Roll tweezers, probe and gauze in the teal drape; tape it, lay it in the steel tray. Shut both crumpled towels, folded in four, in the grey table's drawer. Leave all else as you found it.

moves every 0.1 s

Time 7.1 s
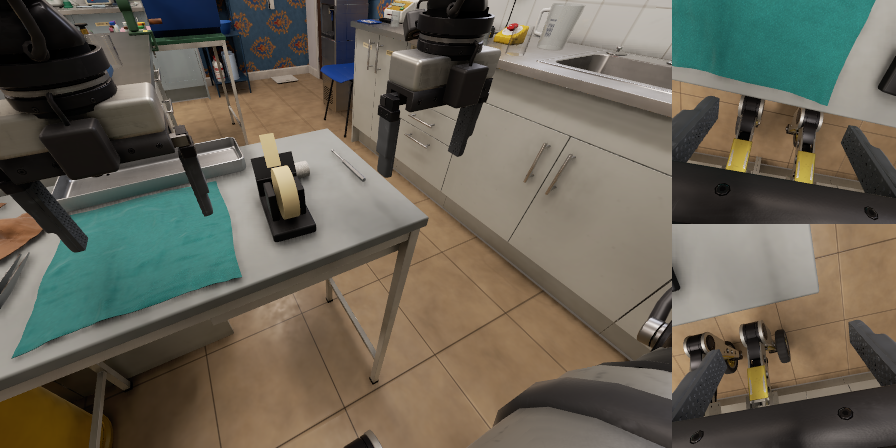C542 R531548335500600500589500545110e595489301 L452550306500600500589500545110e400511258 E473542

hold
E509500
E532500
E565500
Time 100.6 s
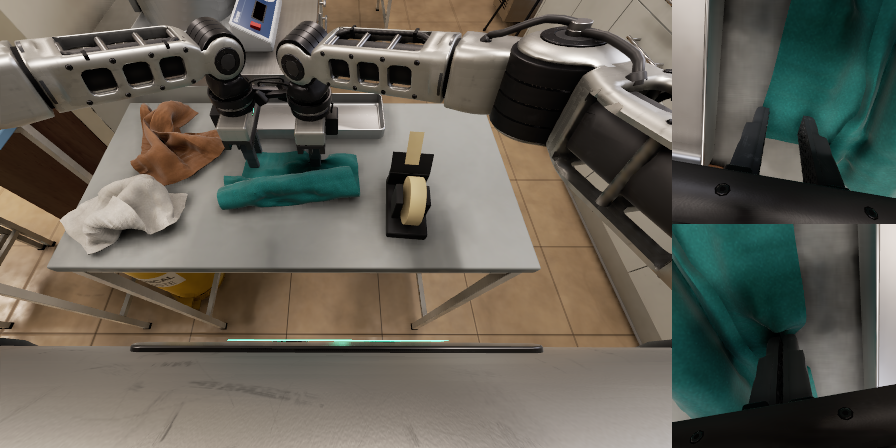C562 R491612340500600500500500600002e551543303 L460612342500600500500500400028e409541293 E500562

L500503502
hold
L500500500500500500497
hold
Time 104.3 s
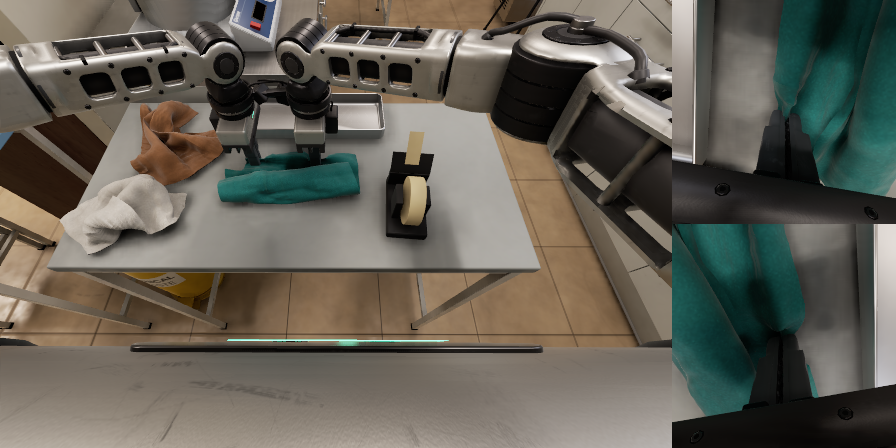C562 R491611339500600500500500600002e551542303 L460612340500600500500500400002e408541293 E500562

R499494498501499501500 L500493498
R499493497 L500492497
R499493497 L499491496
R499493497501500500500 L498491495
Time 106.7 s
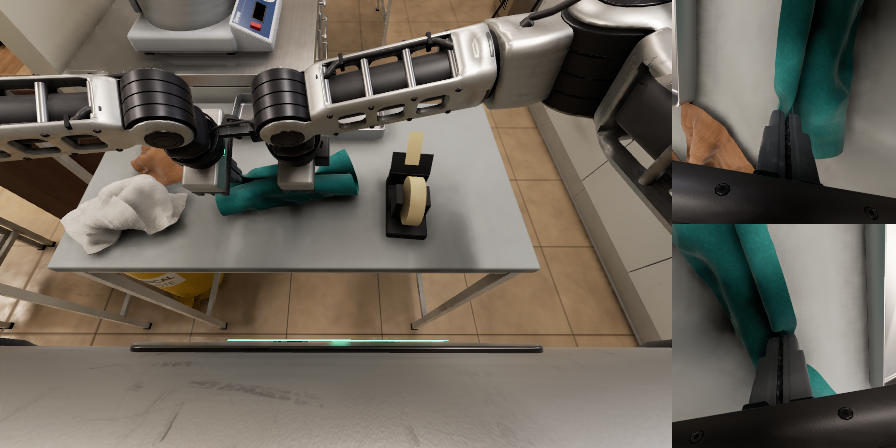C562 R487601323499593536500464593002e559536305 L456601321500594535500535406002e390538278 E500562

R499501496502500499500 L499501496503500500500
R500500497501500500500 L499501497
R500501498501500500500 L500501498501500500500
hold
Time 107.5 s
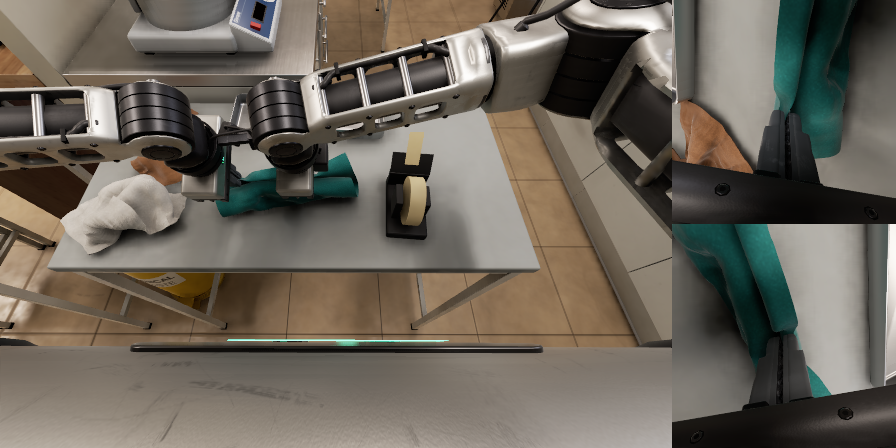C562 R487602322500593538500462593002e558536305 L456602320500593537500537407002e389538277 E500562

R500499498 L499500499
R500500497502500500500 L499500497502500500500
R499501496504500500500 L500500496504500500500
R499501494505500500500 L500501494505500500500
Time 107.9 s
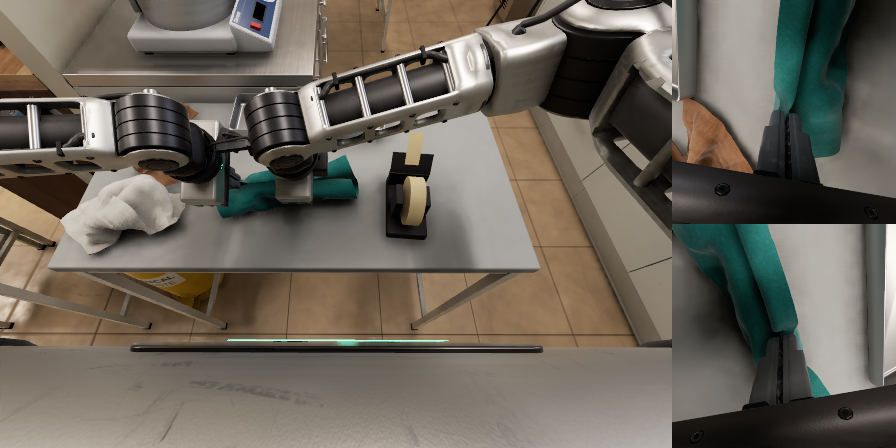C562 R487602320500591542500458591002e557536305 L456602319500591541500541409002e388539276 E500562

R499500493505500500500 L499501494505500500500
R499500494505500500500 L499501495505500500500
R499501494505500500500 L499501495506500500500e496500496
R499502494505500500500 L499501494505500500500
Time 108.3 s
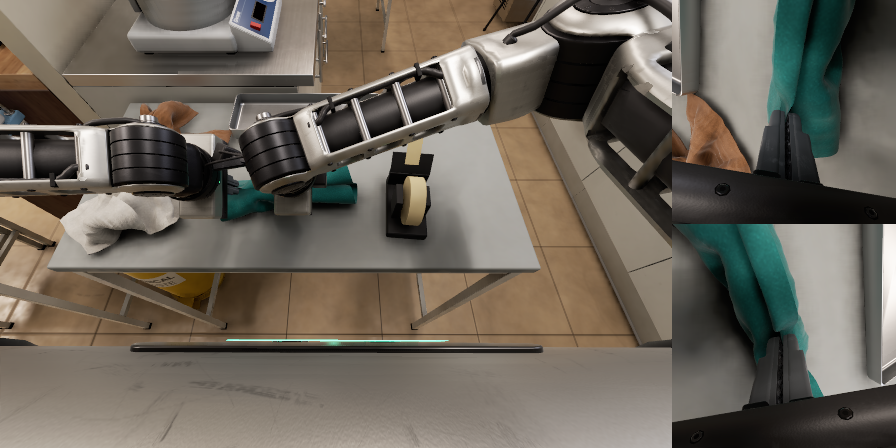C562 R486602318500587549500451587002e556536305 L456602316500587549500549413002e387540274 E500562

R500502494504500500500 L500501495505500500500
R500502494504500500500 L500503495504500500500
R499502494504500500500 L500503495504500500500
R499503494504500500500 L499503495504500500500
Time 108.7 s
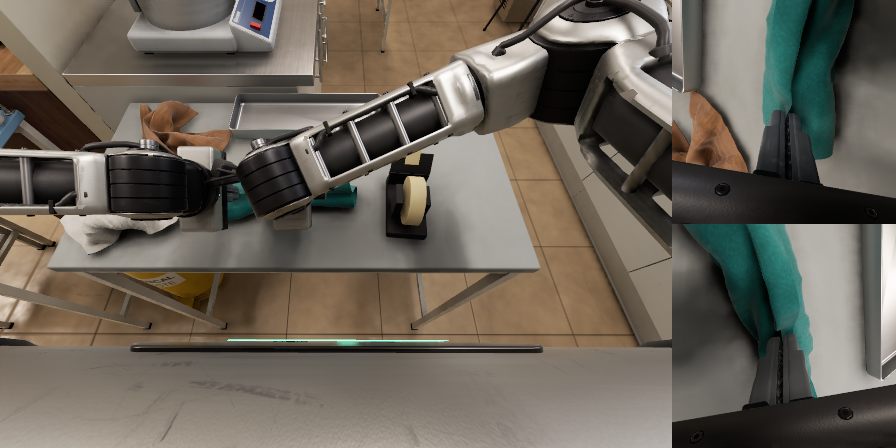C562 R486602315500584555500445584002e554537305 L456603314500584554500554416002e386541273 E500562

R500503494503500500500 L499504495504500500500
R500503495503500500500 L500504496503500500500
R500503496503500500500 L500503496503500500500
R500502497502500500500 L500502497
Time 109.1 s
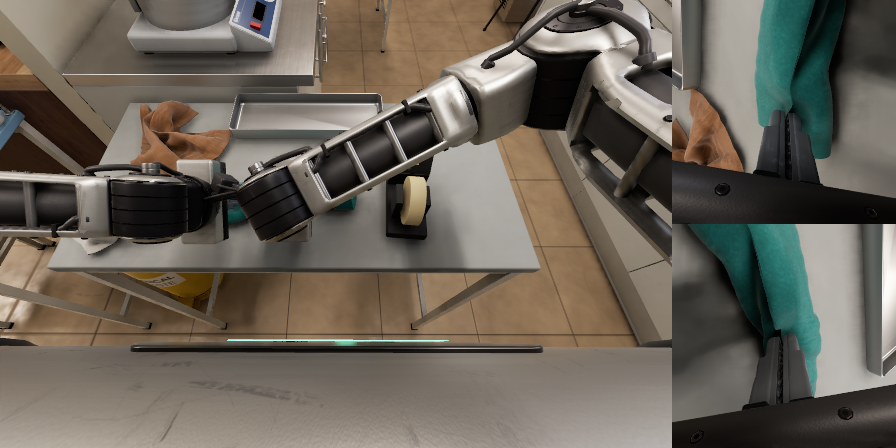C562 R486604313499581558500442581002e552539304 L455604312500581558500558419002e386543271 E500562

R500501498 L500502498501500500500
hold
R500501500
hold
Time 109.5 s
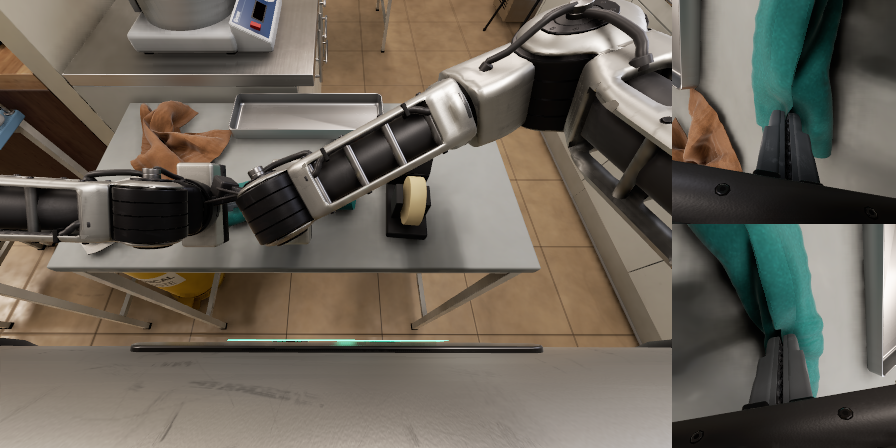C562 R486604312499581559500441581002e552539304 L455605312500581559500559419002e386544271 E500562

hold
hold
hold
R500502499501500500500 L500501499
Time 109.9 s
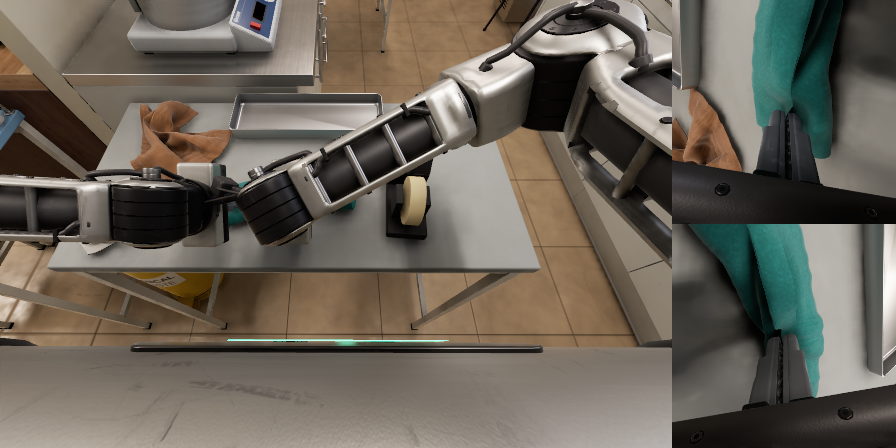C562 R486604312499581559500441581002e552539304 L455605312500581559500559419002e386544271 E500562

R500503498e496498500 L500502498501500500500
R500504497502500500500e496499500 L500503497502500499500
R500504497 L500504497502499499500
R500505497501500499500 L499504497502499500500
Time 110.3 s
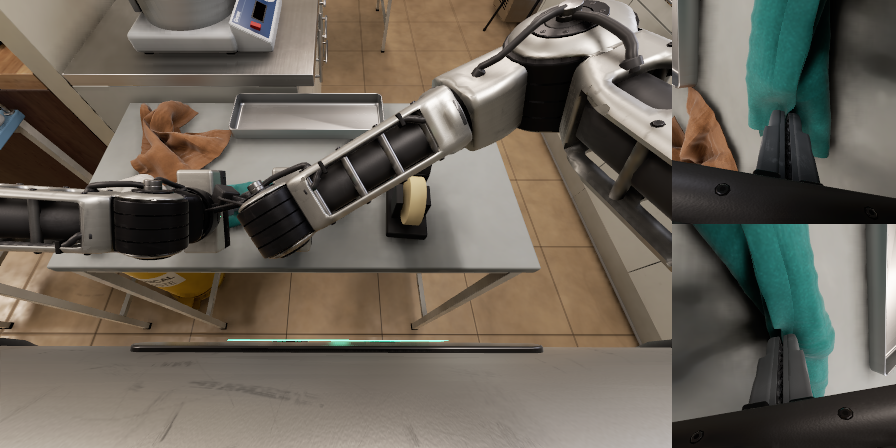C562 R486605311499579561500439579002e550539304 L456606311500579561501561421002e386545270 E500562

R500503498502500499500 L500503498
R500502499
hold
L500500500
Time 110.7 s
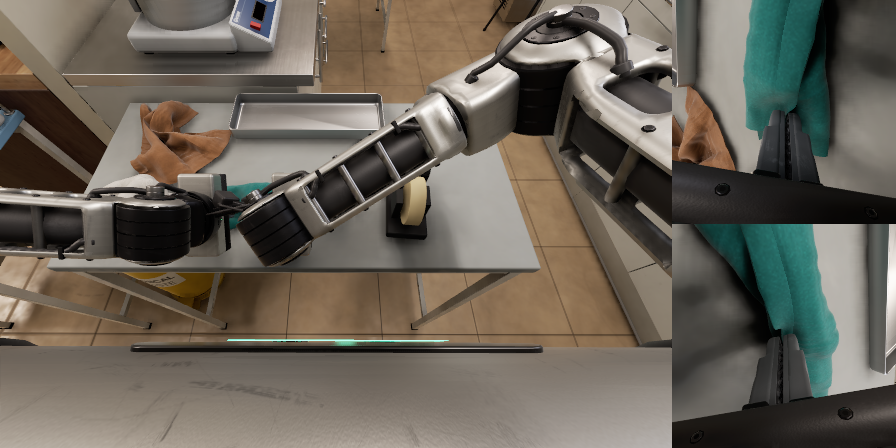C562 R486606311500578562499438578002e549540304 L456607310500579561501561421002e386546270 E500562

R500500500
hold
R500500500500501500514 L500500500500500500514
hold
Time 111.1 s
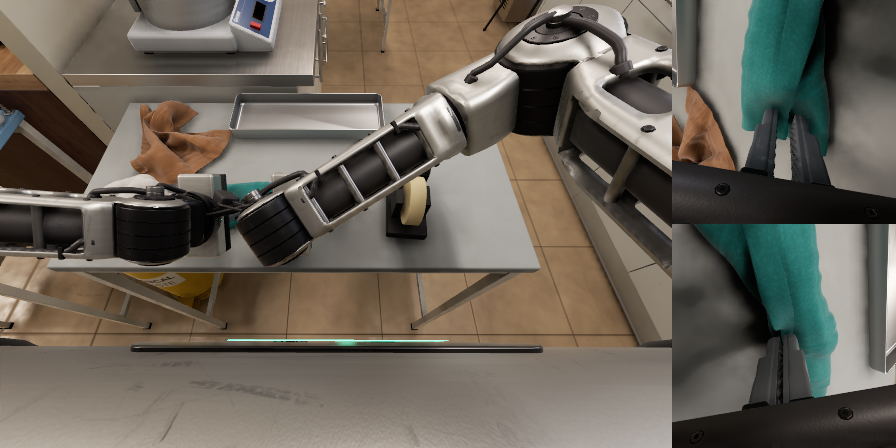C562 R486606310500578562500438578002e549540304 L456607310500579561501561421013e386546270 E500562

hold
hold
hold
hold
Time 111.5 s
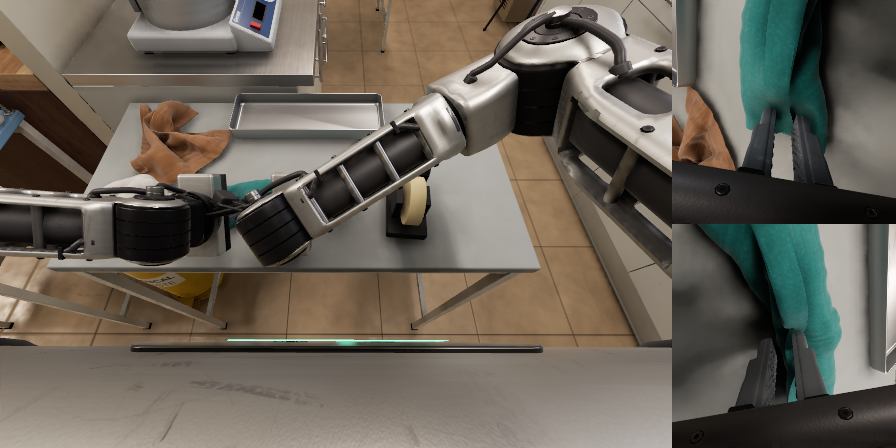C562 R486606310501578562500438578016e549540304 L456607310500579561501561421016e386546270 E500562

hold
hold
hold
hold
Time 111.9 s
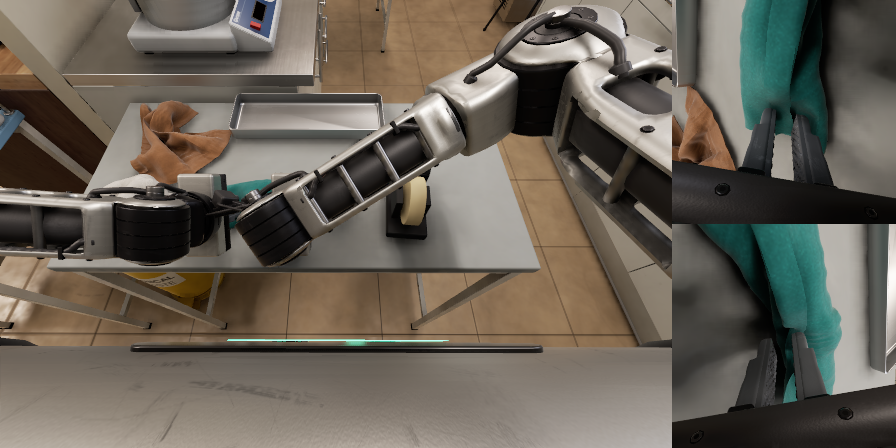C562 R486606310500578562500438578016e549540304 L456607310500579561501561421016e386546270 E500562

R500499498499499500500 L500499498
R500497496 L499498496499500500500
R501494492497500500500 L499495492498501500500
R501492489496500501500 L499493489497501500500
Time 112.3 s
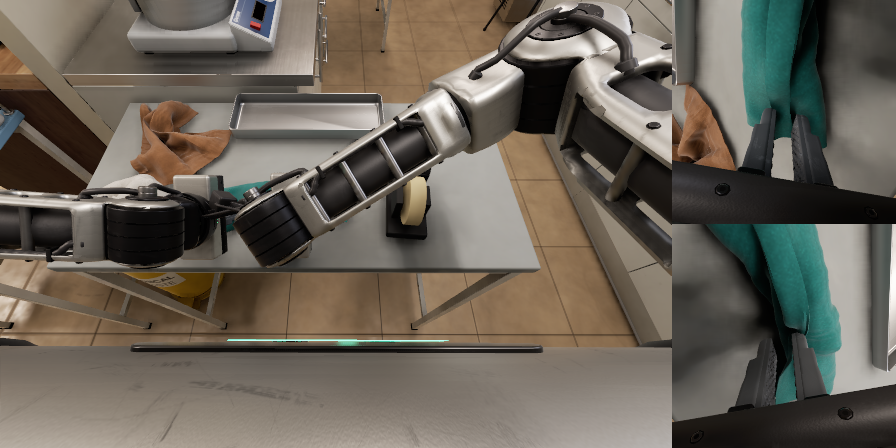C562 R486604308500581559500441581016e549539304 L455605307501580560500560420016e385545269 E500562

R502490490495500501500 L499493490496500500500
R502490492494500501500 L499494494495500500500
R501494496 L500496498
hold
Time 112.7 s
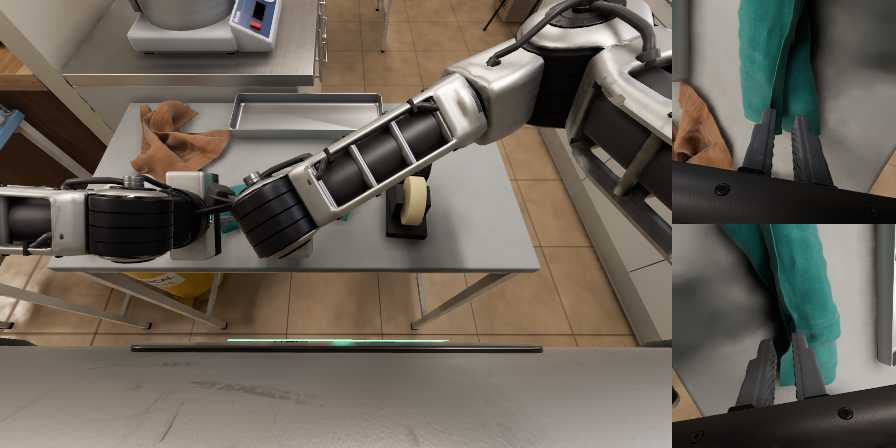C562 R487601305499584554500446584016e552538304 L455603305501583555500555417016e384543268 E500562

hold
hold
R500499500499500500500 L500499500499500500500
R501498500497499500500 L499498500498500500500
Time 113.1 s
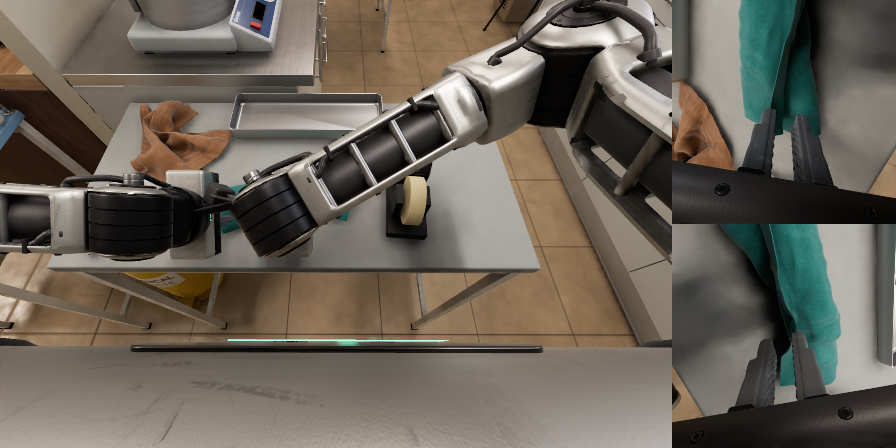C562 R487601305499585553500447585016e552538304 L455602305501584555500555416016e384543269 E500562

R501496500496499500500 L498496501496501499500
R501494500495500501500 L498494502494501498500
R503493501494500501500 L497493503492501498500
R505492502493499501500 L497492503490501498500
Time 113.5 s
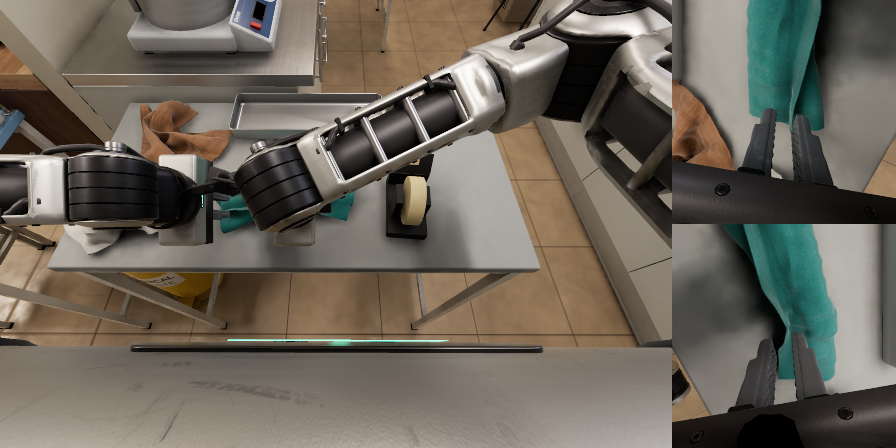C562 R488598305497589546500454589016e555536305 L454600306504589546500546411016e382539267 E500562

R505492502492499502500 L496491503489501498500
R505492502491499502500 L495492503489501498500
R506492502490499502500 L496493503490501497500
R507492503490499503500 L496493504490500496500
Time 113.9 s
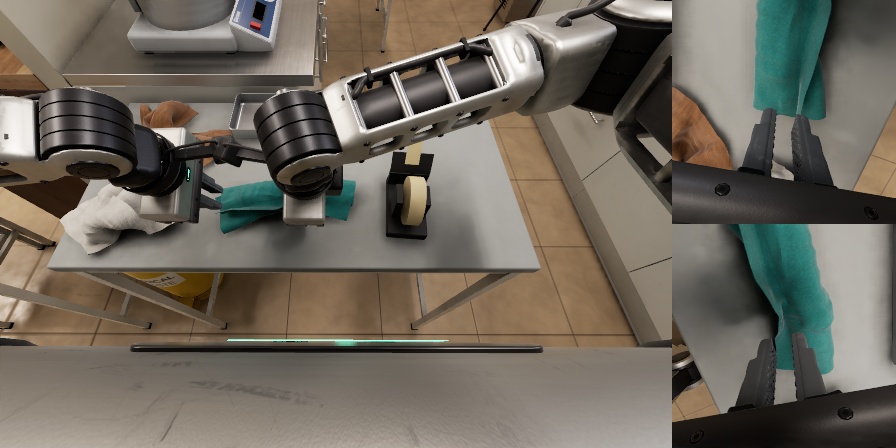C562 R491594306494594533500467594016e563535305 L452596307508595530501531405016e381534266 E500562

R508493504490500503500 L495494504490500496500
R509493505489500502500 L495494504490501496500
R510493506489500502500 L494495504490501496500
R511493507489500503500 L494494505490500496500
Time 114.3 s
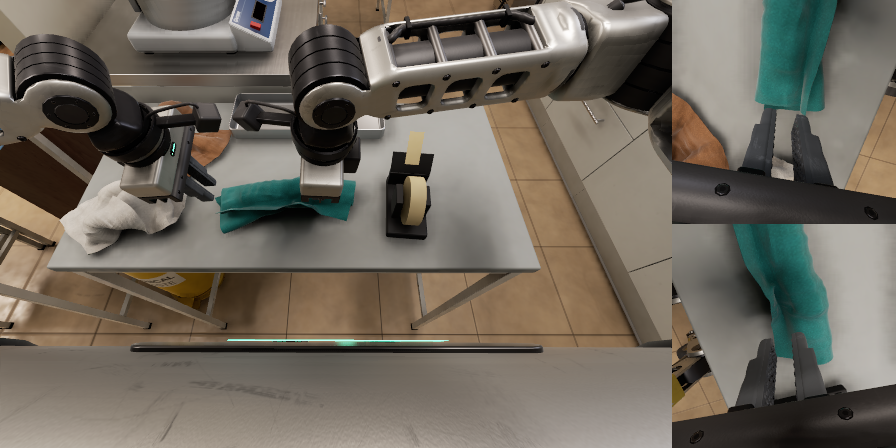C562 R494591308490598519500481598016e571534304 L450594309514598517501517402016e380532265 E500562

R512494507490499503500 L494495505490500496500
R513494507490499503500 L494495505490501496500
R513495508489500503500 L494496505491501496500
R514495509490500502500 L494497505491500497500
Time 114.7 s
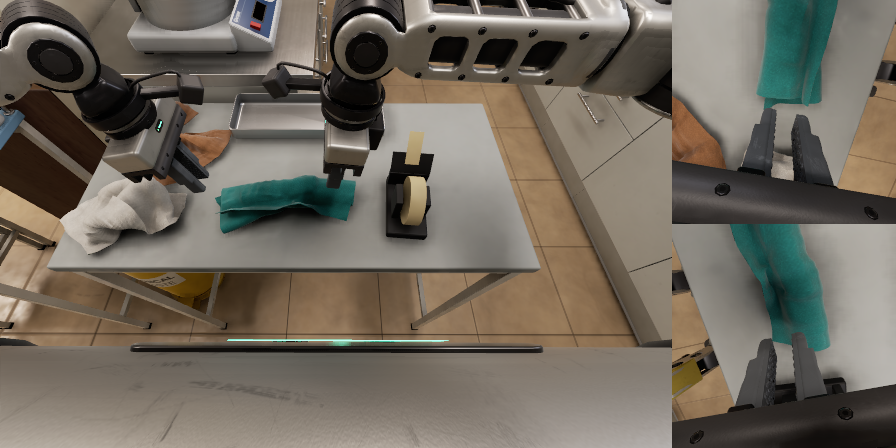C562 R501588312485599500500500600016e579535301 L447591312521598501501501400016e380531265 E500562

R512495508492500502500 L494497505492500497500e502497504
R510497507493500502500 L496498504494501497500e502496504
R507498505495500501500 L497499502496501499500
R505499503497500500500 L498500502497500500500
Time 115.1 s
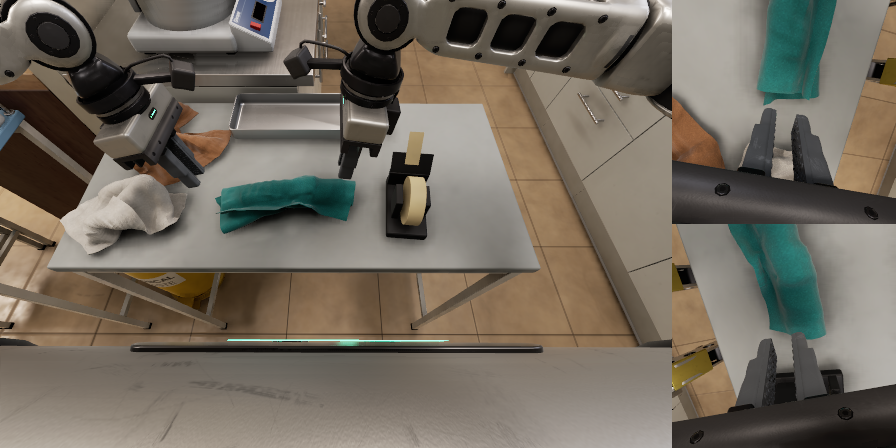C562 R505587315483598491500509600016e583535300 L445591313524597492500492400016e381530267 E500562

hold
hold
hold
L501500500500500499540
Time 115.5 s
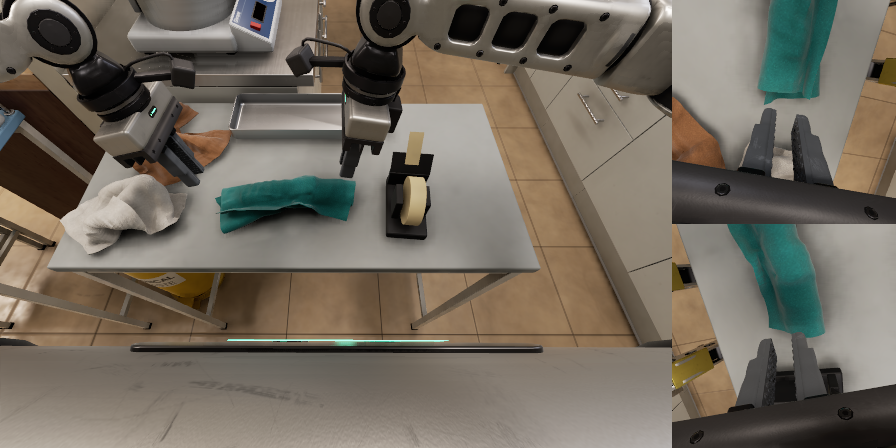C562 R505587315483598491500509600016e584535300 L445591313524597491500491400016e381530267 E500562

L503500500500500499540
L505500501500499500539
L507500502500499500500
L509500503500499499500
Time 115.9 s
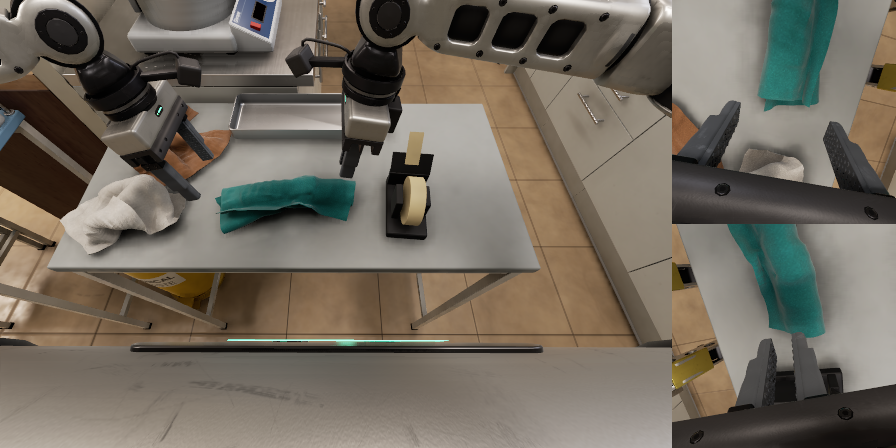C562 R505587315483598491500509600016e583535300 L448591314525596492501491400075e382530269 E500562

L512501503501498499500
L514501503501498499500
L515501504500498499500
L514502504500498498500
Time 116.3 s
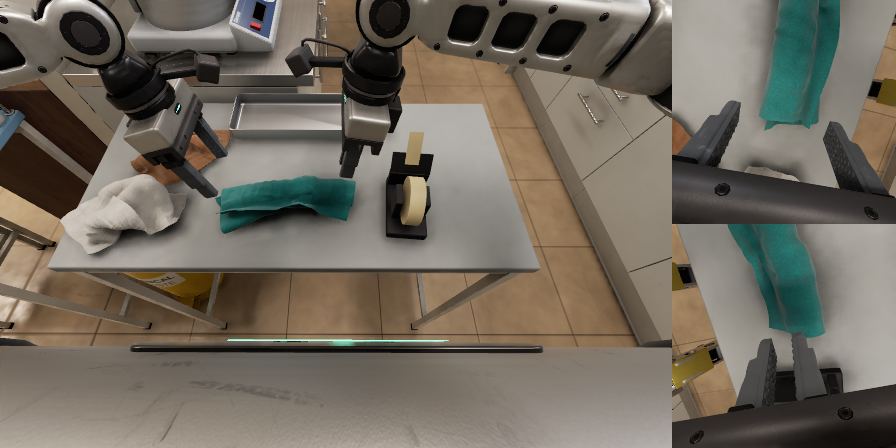C562 R505587315483598491500509600016e583535300 L454591316527596493504492400075e384531272 E500562

L514503503501498498500
L513503503501498499500
L513503503500498499500
L512503503500497498500
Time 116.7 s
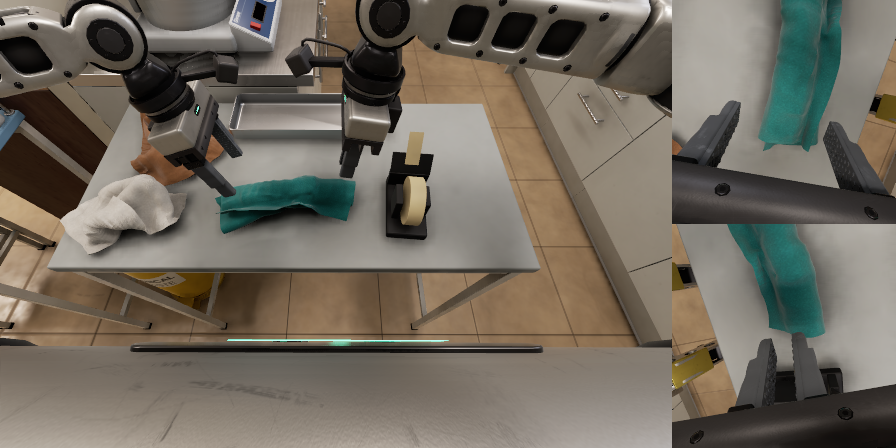C562 R505587315483598491500509600016e583535300 L460593317529595494507492401075e387533276 E500562

L510504502501497498500
L509504501501498498500
L509505501501498499500
L508507501500498499500
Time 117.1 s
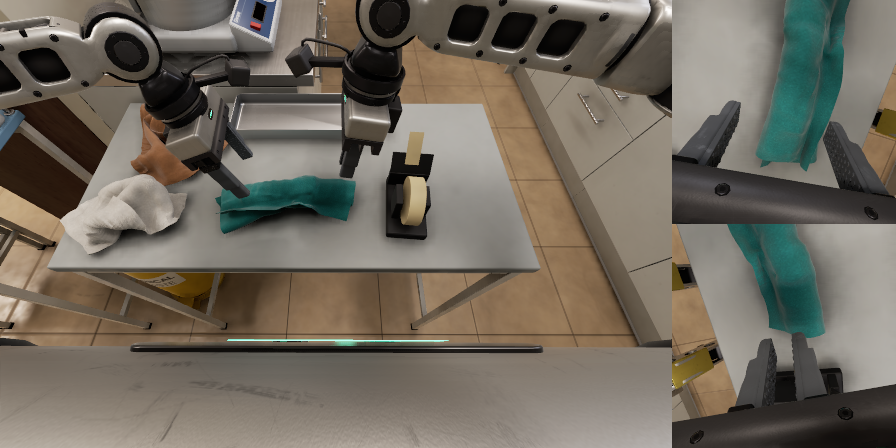C562 R505587315483598491500509600016e583535300 L464595318532595497511493401075e388534277 E500562

L507509501500498500500
L506511501500498500500
L505513500
L504514500501499500500
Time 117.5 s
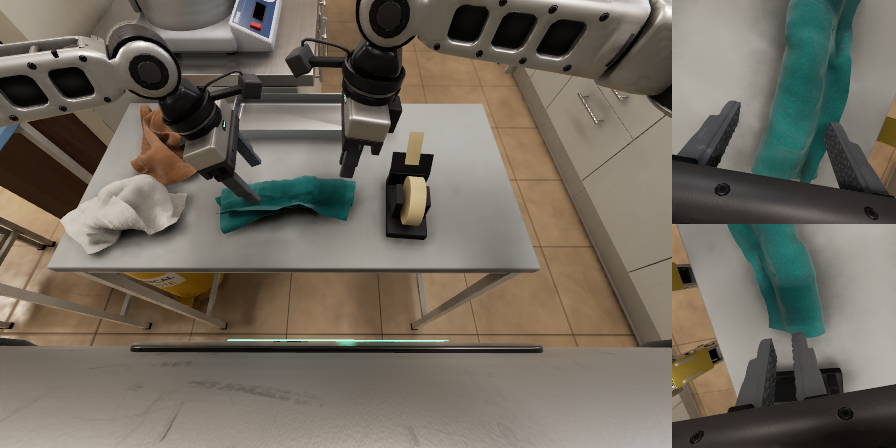C562 R505587315483598491500509600016e583535300 L466600318532595497513493401075e390537279 E500562

L504513500e503502503
L505513499501499500500
L504512498502499500500
L503512496502500500500
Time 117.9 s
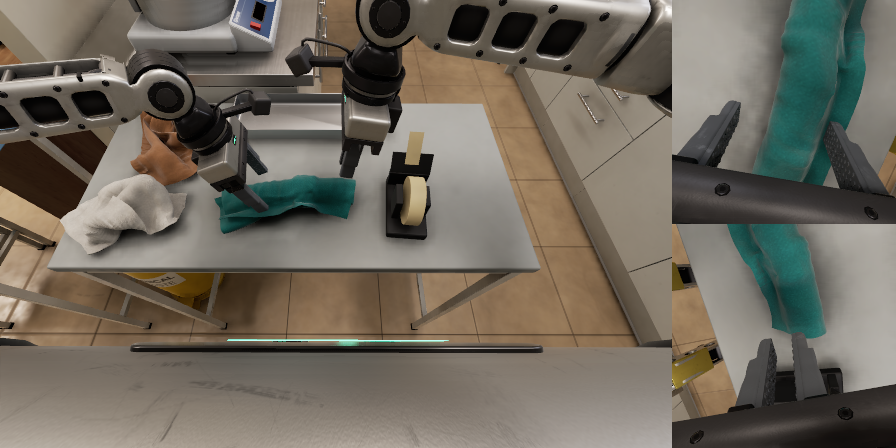C562 R505587315483598491500509600016e583535300 L468606317532595500514495401075e391538280 E500562

L503512496502500500500
L503511497502500501500
L503509498502500501500
L502507499502500500500
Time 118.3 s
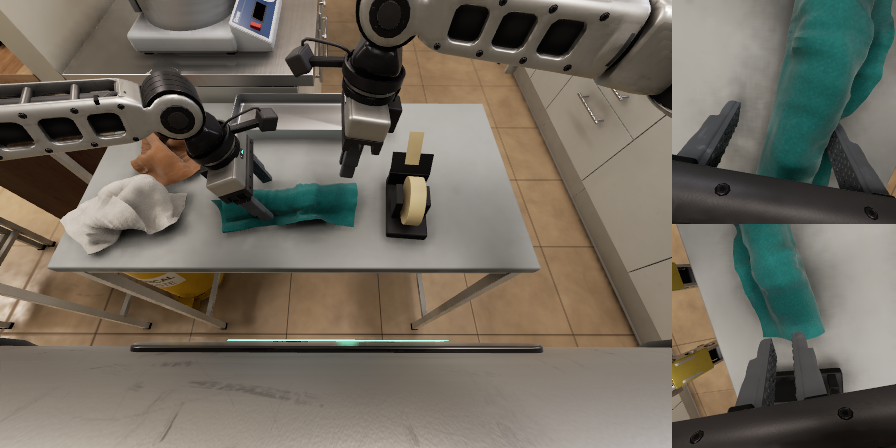C562 R505587315483598491500509600016e583535300 L470610316531595503514498401076e392540280 E500562

L501505499502500500500
L500504498
L500503499
hold
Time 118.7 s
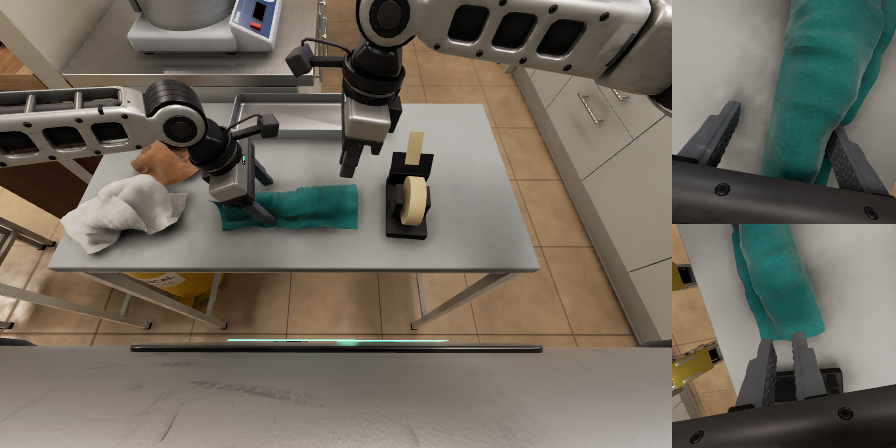C562 R505587315483598491500509600016e583535300 L470612316531595504514500401076e392541279 E500562

hold
hold
L500500500500500500497
hold
hold
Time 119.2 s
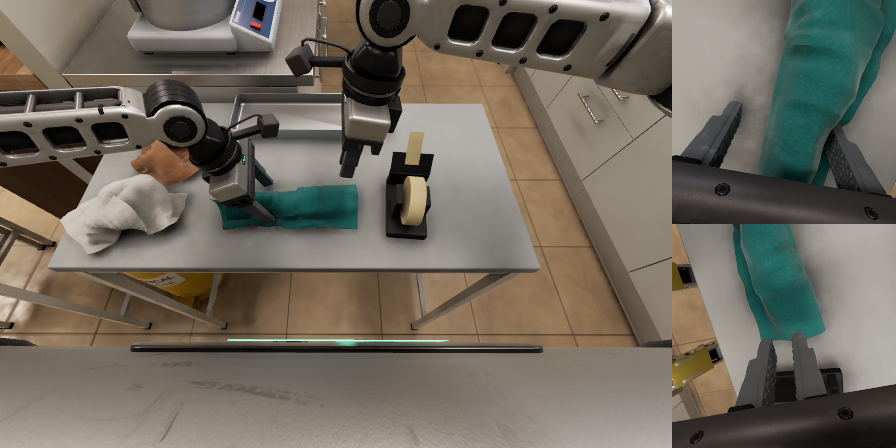C562 R505587315483598491500509600016e583535300 L470612316531595504514500401073e392541279 E500562

hold
L500500500501500500497
hold
L500501499500500500497
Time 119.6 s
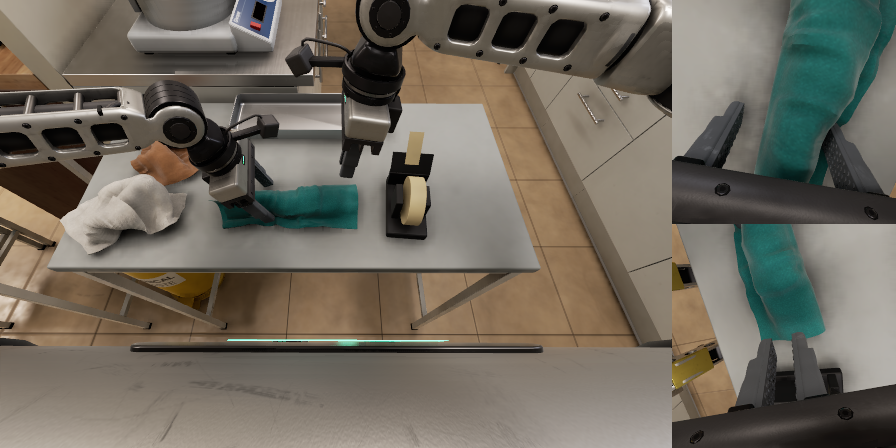C562 R505587315483598491500509600016e583535300 L470612316531595505514500401070e392541279 E500562

hold
L500500500500500500497
hold
L500500500500500500496
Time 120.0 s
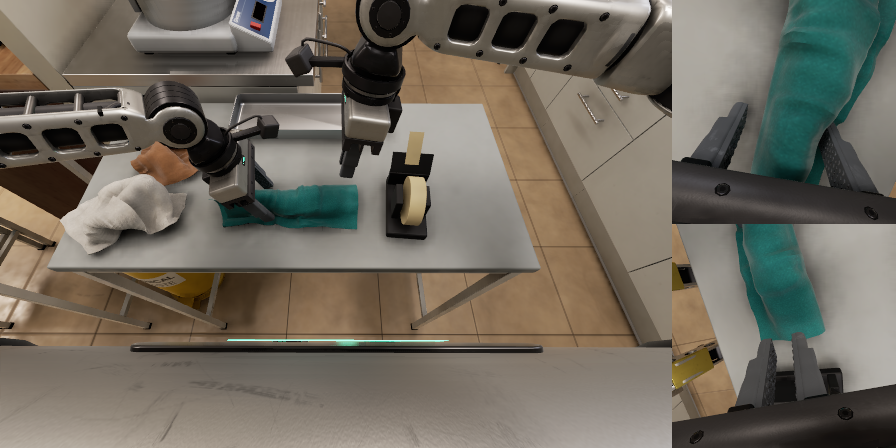C562 R505587315483598491500509600016e583535300 L470612315531595505514500401064e392541279 E500562

hold
L500500500500500500497
hold
L501500500500500500497
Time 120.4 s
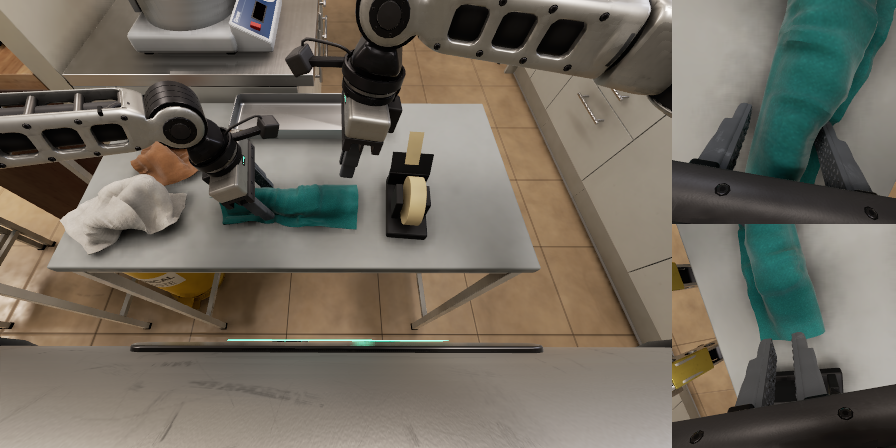C562 R505587315483598491500509600016e583535300 L470612315531595505514500401057e392541279 E500562

hold
L500500500500500500497
hold
L500500500500500500497
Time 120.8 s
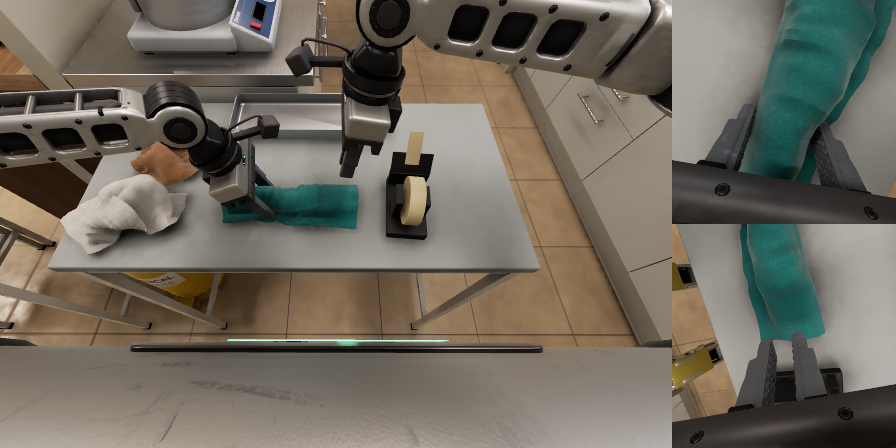C562 R505587315483598491500509600016e583535300 L470612315531595505514500401051e392541279 E500562

hold
L500500500500500500497
hold
hold
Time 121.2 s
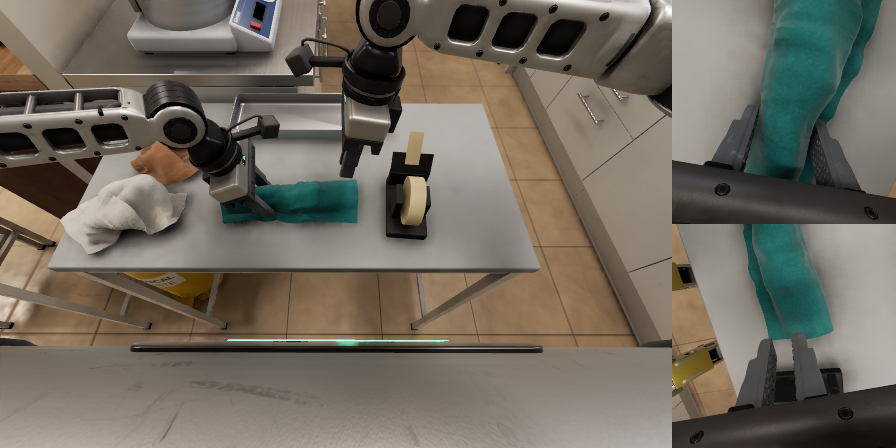C562 R505587315483598491500509600016e583535300 L470612315531595505514500401045e392541279 E500562

hold
L500500500500500500497
hold
L500501499500500500497
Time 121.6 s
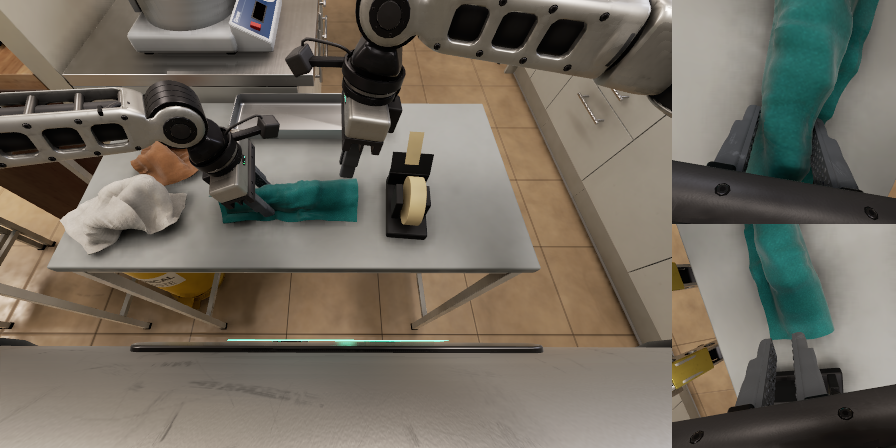C562 R505587315483598491500509600016e583535300 L470612315531595505514500401042e392541279 E500562

hold
L500501500500500500497
hold
L500501500500500500497
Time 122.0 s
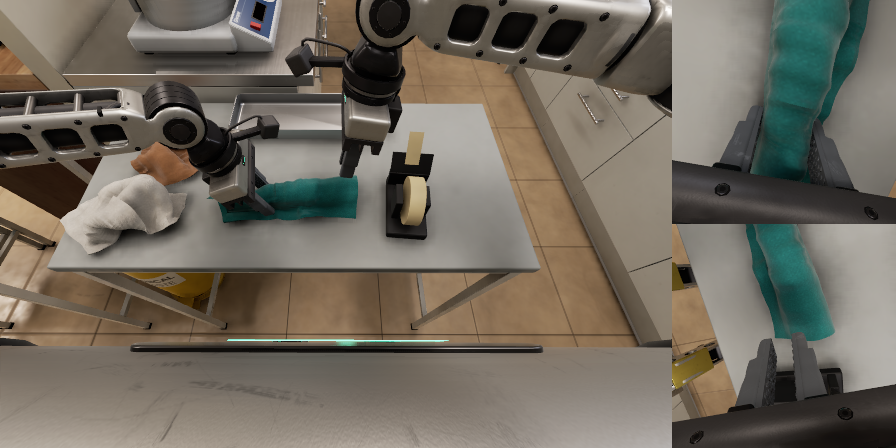C562 R505587315483598491500509600016e583535300 L470612315531595505514500401037e392541279 E500562

hold
L500501500499500500497
hold
L500502500500500500497
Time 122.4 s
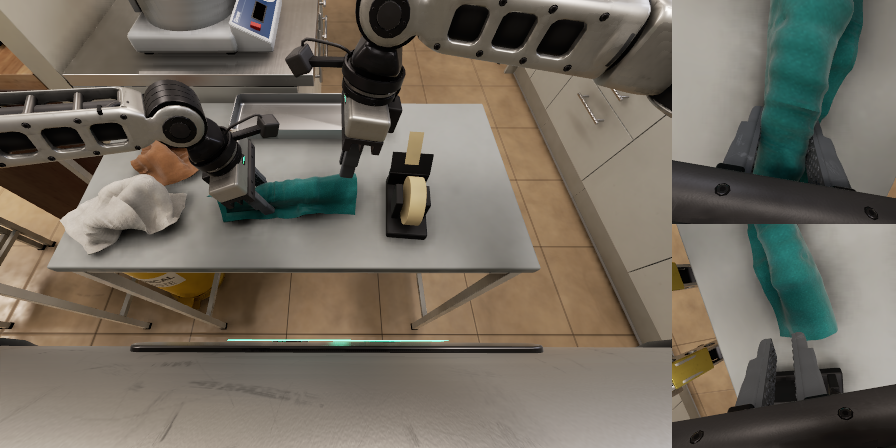C562 R505587315483598491500509600016e583535300 L470611315531595504514500401034e392541279 E500562

hold
hold
R501500501499500500516 L500501499499500500500
R501499502 L499500499
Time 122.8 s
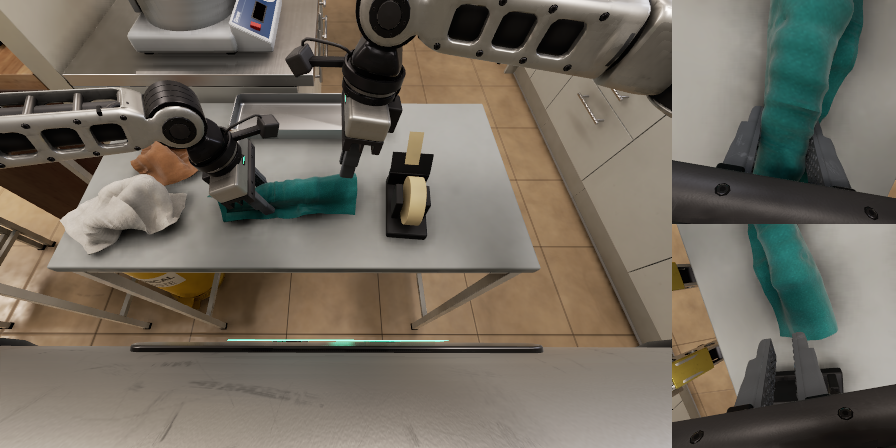C562 R505587315483598491500510600017e583535300 L470611315531595505514500401034e391541279 E500562

R502498502498500500500 L499499500498500500500
R503498503498500499500 L500497500497501500500
R505498505497500499500 L500496500496501500500
R505497505495499499500 L500495499496501500500
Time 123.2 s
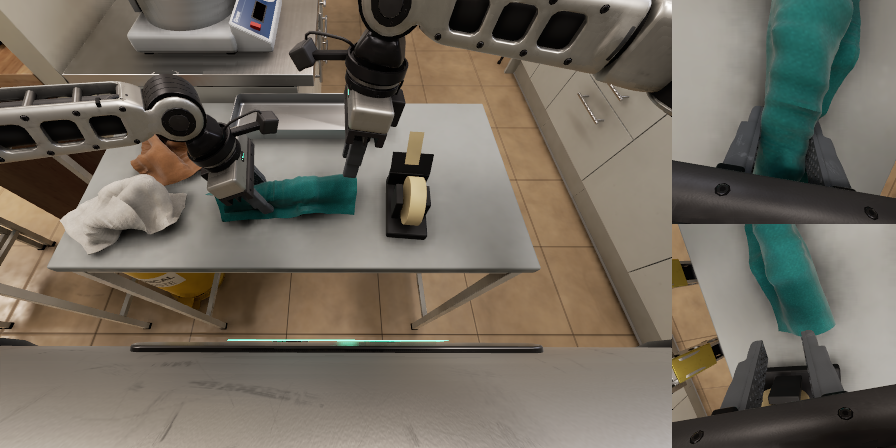C562 R506586316484598487500513599032e583535300 L470610315531595500513496401034e392541280 E500562

R507497506494500498500e497494502 L500494499495501500500
R507497507494500498500 L499494499493501500500
R508498507494500498500 L499494499492501499500
R508499506494499499500 L500495498492501499500
